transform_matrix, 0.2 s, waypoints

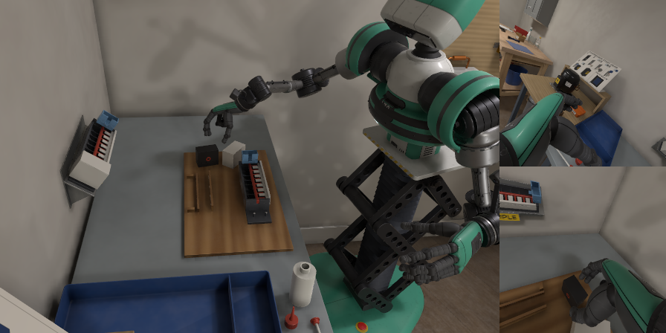R 538 -285 129, 31 19 -93, 55 -83 2, 55, tips 15 12 124, 23 81 125, 6 82 125, -10 40 66, -21 39 60. L 377 453 296, 76 -56 -32, -62 -78 -11, 96, tips 15 12 123, 21 -106 124, 4 -106 125, -13 -107 122, -28 -104 102. Base. Camera 878 880 866, -30 -76 -58, -94 34 5
right matrix: 0.775 0.553 0.307 0.538 0.520 -0.833 0.187 -0.285 0.359 0.015 -0.933 0.129; gripper: 0.055; thumb: 0.015 0.012 0.124; index: 0.023 0.081 0.125; middle: 0.006 0.082 0.125; ring: -0.010 0.040 0.066; little: -0.021 0.039 0.060
left matrix: 0.180 -0.621 0.763 0.377 -0.283 -0.775 -0.564 0.453 0.942 -0.114 -0.316 0.296; gripper: 0.096; thumb: 0.015 0.012 0.123; index: 0.021 -0.106 0.124; middle: 0.004 -0.106 0.125; ring: -0.013 -0.107 0.122; little: -0.028 -0.104 0.102
base: 0.000 0.000 0.000

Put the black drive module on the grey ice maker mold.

right matrix: 0.866 0.334 0.372 0.547 0.311 -0.942 0.123 -0.292 0.392 0.009 -0.920 0.129; gripper: 0.054
left matrix: 0.180 -0.622 0.762 0.377 -0.282 -0.775 -0.565 0.454 0.942 -0.113 -0.315 0.295
base: 0.000 0.000 0.001
